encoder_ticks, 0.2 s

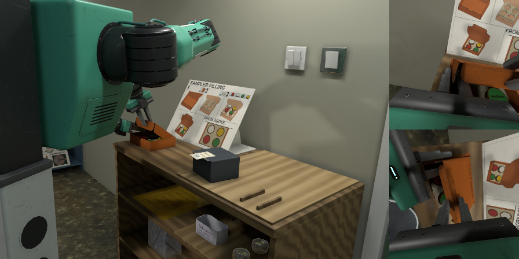R joints 99 -3 -115 83 -101 75 27, 619 78 912, 36 -20 -91, 80 -43 41, 21. L joints 18 29 -32 104 -162 32 17, 677 142 858, 85 -43 -32, -45 -89 0, 16. Torso joints 638. Base. Camera -553 -598 1216, 90 35 -24, 37 -93 3
3173,2019,734,2991,904,2906,2354,21,2249,2376,1680,3229,202,2409,2241,16,638,0,0,2048

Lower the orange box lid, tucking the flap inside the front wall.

3171,2019,732,2990,901,2904,2356,20,2246,2379,1685,3232,219,2407,2228,16,639,0,0,2048
